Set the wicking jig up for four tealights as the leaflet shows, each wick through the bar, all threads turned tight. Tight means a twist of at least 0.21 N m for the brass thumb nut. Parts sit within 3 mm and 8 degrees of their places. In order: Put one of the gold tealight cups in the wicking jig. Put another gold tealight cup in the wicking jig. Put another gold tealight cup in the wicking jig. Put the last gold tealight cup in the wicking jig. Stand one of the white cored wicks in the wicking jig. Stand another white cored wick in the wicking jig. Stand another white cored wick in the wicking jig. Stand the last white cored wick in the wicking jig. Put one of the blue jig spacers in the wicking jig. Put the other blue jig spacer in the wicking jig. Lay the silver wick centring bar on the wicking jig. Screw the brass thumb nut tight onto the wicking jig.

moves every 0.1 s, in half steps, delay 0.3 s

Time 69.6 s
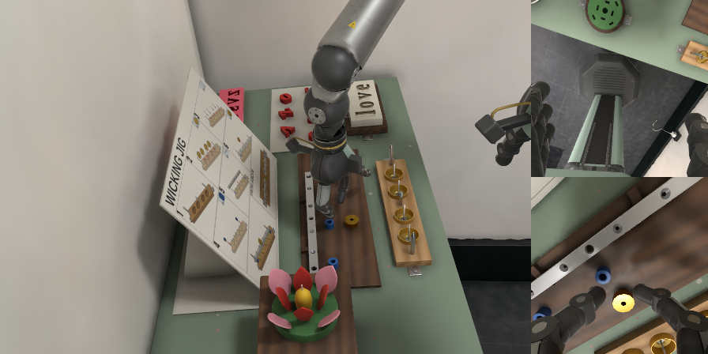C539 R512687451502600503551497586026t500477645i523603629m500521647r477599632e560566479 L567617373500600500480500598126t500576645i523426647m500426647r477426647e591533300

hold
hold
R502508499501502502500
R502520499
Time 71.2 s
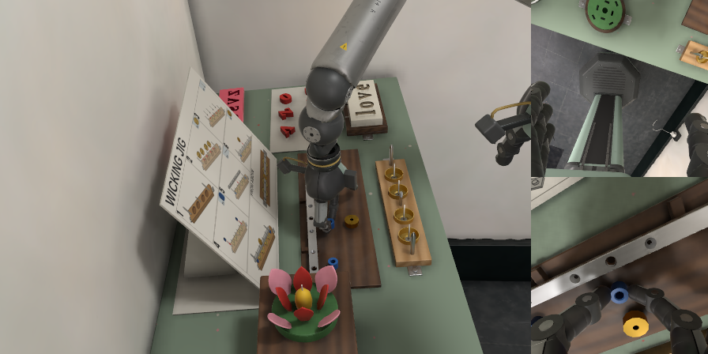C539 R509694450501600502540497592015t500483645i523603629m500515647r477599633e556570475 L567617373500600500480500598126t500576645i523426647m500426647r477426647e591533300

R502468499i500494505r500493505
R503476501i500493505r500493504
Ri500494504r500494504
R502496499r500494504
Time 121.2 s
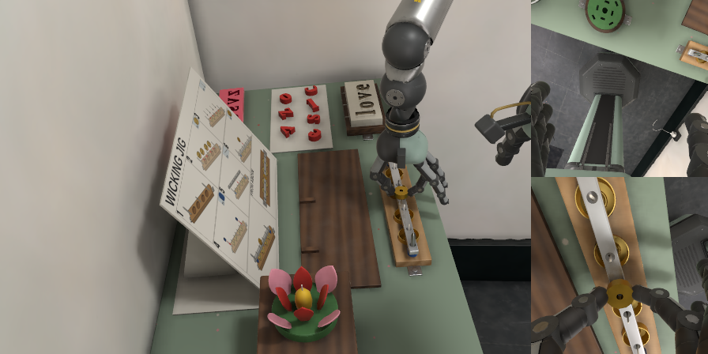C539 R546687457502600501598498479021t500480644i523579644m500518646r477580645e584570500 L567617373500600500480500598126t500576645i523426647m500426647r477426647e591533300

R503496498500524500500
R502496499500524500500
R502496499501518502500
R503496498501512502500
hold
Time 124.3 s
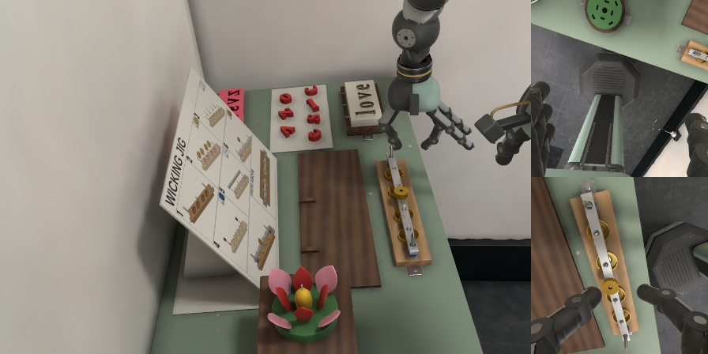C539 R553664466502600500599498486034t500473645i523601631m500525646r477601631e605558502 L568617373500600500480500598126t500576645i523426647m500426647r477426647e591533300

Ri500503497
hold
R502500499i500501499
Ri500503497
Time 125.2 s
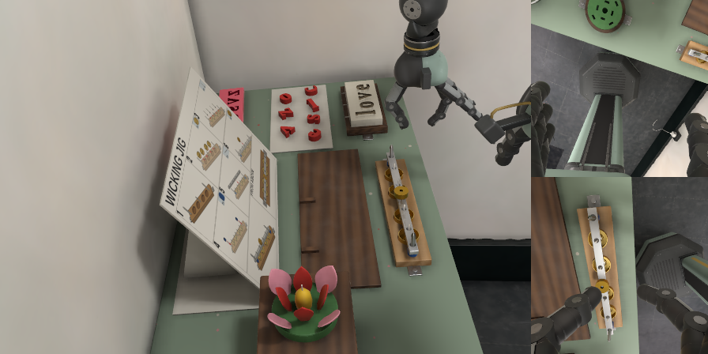C539 R556657470502600500600498496034t500473645i523600631m500525646r477603629e615552500 L567617373500600500480500598126t500576645i523426647m500426647r477426647e591533300

hold
hold
hold
hold
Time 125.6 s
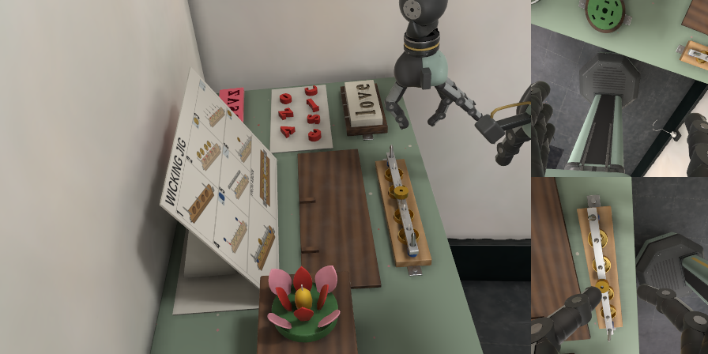C539 R556657470502600500600498496034t500473645i523600631m500525646r477603629e615552500 L567617373500600500480500598126t500576645i523426647m500426647r477426647e591533300

hold
hold
hold
hold
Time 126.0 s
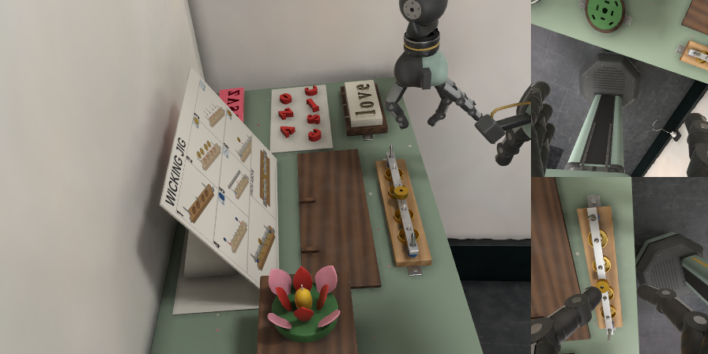C539 R556657470502600500600498496034t500473645i523600631m500525646r477603629e615552500 L567617373500600500480500598126t500576645i523426647m500426647r477426647e591533300

done
